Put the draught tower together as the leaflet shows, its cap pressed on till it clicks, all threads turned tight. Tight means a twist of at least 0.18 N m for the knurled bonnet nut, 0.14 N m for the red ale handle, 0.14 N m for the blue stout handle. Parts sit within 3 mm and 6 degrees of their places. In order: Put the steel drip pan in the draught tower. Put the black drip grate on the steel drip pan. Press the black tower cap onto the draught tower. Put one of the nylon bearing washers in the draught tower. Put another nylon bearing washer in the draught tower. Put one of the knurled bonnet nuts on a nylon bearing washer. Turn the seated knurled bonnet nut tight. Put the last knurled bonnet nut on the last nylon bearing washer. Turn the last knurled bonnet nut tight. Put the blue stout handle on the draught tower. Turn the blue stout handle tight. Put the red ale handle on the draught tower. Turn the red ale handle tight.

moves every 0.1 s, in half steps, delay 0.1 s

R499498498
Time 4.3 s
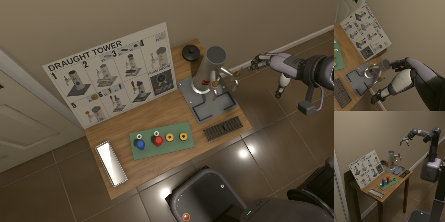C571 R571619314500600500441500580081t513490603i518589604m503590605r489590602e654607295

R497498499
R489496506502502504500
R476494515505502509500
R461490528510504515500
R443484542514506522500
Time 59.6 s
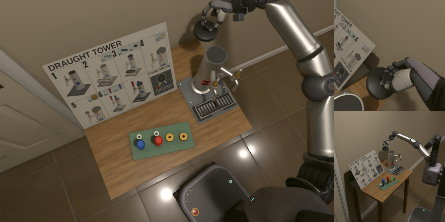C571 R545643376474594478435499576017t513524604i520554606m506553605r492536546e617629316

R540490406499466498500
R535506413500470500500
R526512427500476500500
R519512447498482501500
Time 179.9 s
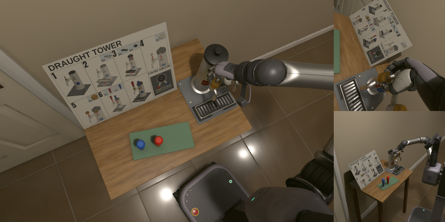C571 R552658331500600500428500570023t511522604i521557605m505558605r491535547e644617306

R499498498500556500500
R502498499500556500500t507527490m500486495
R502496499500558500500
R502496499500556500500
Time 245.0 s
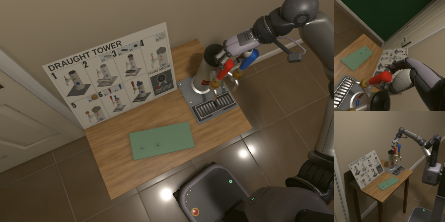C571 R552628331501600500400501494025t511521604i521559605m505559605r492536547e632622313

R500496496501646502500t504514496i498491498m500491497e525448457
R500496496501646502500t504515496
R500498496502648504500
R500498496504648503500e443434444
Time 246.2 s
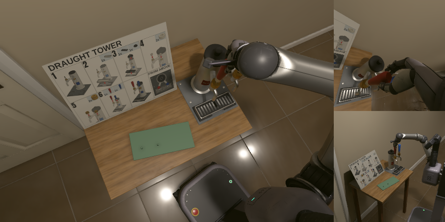C571 R551628331500600500521500598029t512519604i520561605m505560605r492536547e618602293

R499498498500364500500i500503500m500503500
R499498498501360502500r500499502e585558556
R499498498501360502500t500498500r500499504
R499498498501360502500r500499504
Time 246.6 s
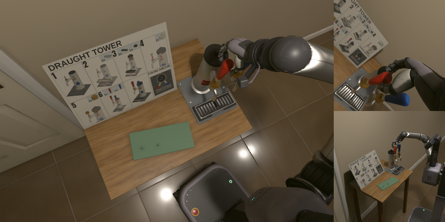C571 R551628330501600499447501585036t512516604i520565605m505564605r492535548e633608301

R500498500501362502500r500499505e516564551
R500498500501360502500r500499505
R500500500501360502500
R500500500500360500500
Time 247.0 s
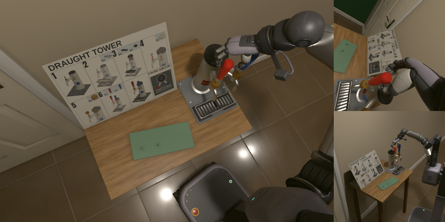C571 R551628330501600500402501522037t512515604i520565605m505564605r492534554e637618309

R499500498500366500500t500504500i500496500m501496500r500500501e415528523
R496498497499398503500t500505500i500495500m501495500
R496500497499438503500i500495500
R499500498501482502500t500501500i500495500m500495500
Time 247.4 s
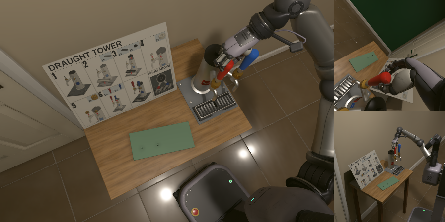C571 R551628331500600500411500455031t513517604i520561605m506560605r492534555e626623313

R500498496500520500500t500502500i500499500m500499500
R498498496501566497500t500508498i499498499m500497499r500500499
R498498496499606498500t501515497i499495499m499495498r500500497e575484487
R500498496500632500500t502517495i499494498m499494497
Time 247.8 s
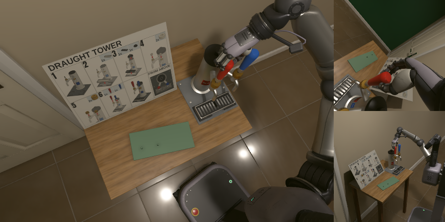C571 R551628331501600500405501468028t512518604i520558605m506558605r492534555e627623313

R500498496501642502500t503517496i499492498m499492497
R498498496501644502500i499491498r500500498e537452459
R498498496501644502500r500500498
R498498496503646501500r500500498
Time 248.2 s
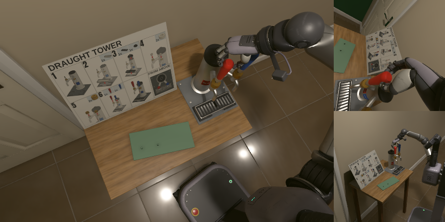C571 R552628331501600499411501546026t512520604i520558605m505558605r492534552e638617309

R498498496503646501500r500500498e451432442
R498498496503648501500
R498498496503648501500r500500498e404448445
R498498496502648499500
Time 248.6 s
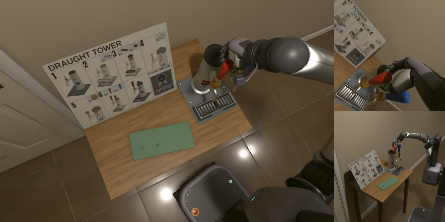C571 R552628331500600499473501596025t512520604i520558605m505558605r492534550e632607300

R498498496501640497500t502512497i499493498m500494498
R498498496502596499500t501504499i500498499m500498499r500500501e412482454
R498498496502540499500t500499500i500501500m500501500
R498498496502470499500t500498500i500502500m500502500
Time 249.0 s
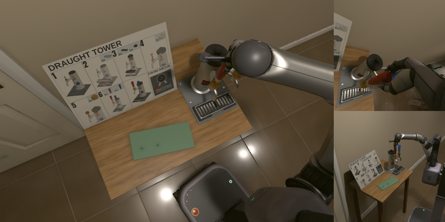C571 R551628331499600500542501591027t511520604i520559605m505559605r492534549e615602291

R500498496501420497500t501497500i500503500m500503500
R500498496500390500500t500497500i500503500m500503500e594514536
R501498497500378500500t500497500i500503500
R501498497500376500500
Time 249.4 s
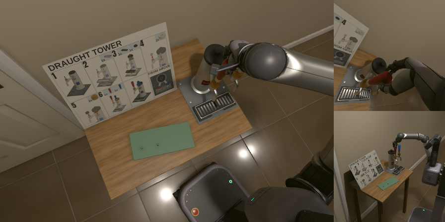C571 R551628330500600500501500600033t512517604i520562605m505562605r492534550e622601292

R499498498501374502500m500501500r500500503e580552555
R498498496501374502500t501499500i500501500r500500504
R499498498501374502500r500500505
R500498500500376500500e522562554
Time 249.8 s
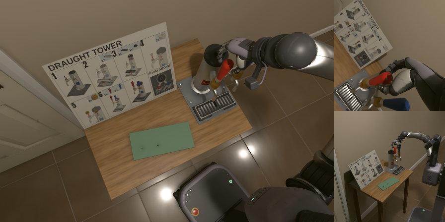C571 R551628330500600500435500576036t512515604i520563605m505563605r492534553e636609301

R500498500500376500500m501501500
R498500501500374500500
R497500499501374502500
R499498498501374502500
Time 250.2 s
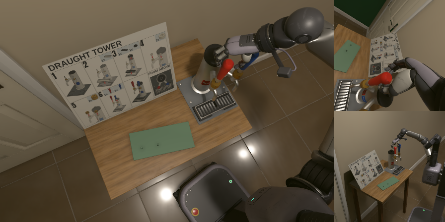C571 R551628331501600500401501515037t512515604i520564605m505564605r492534555e637618309

R499498498501380502500t500504500i500496500m500496500e419528523
R499500498501408502500
R498500496500440500500t500504500i500496500m500495500
R498500496500472500500t500500501i500496500m500495500
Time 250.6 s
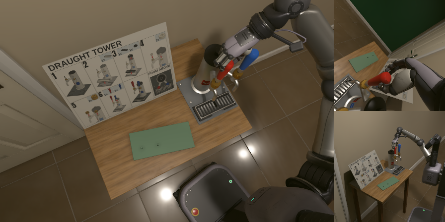C571 R551628331500600500411500454031t513517604i520561605m506561605r492534555e627623313

Rt500499500i500501500m499500500
Rt500505500i500499500m500499500
Rt501512497i499497499m500497498r500500498
Rt501516497i499494499m500494498
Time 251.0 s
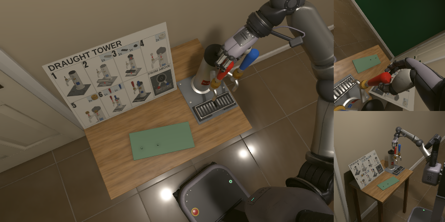C571 R551628331500600500415500447029t513518605i520559605m505559605r492534555e623623313

Rt501516496i499494499m500494498r500500497
R498498496500524500500t501514496
R498498496500568500500t501516496i499492498m500492498r500500498
R498498496500612500500r500500498
